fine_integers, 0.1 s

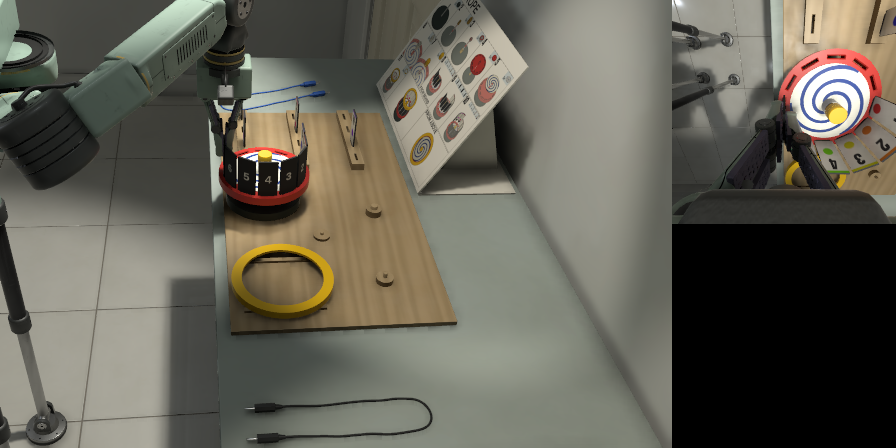R 547 -34 129, 0 0 -100, 100 -1 0, 2. Base. Camera 510 -1135 826, 17 77 -61, 99 -15 9
54724,-3418,12929,-22269,-22127,-21,184,0,0,0

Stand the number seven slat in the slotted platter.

54719,-3423,12945,-22269,-22124,-7,1703,4,3,0
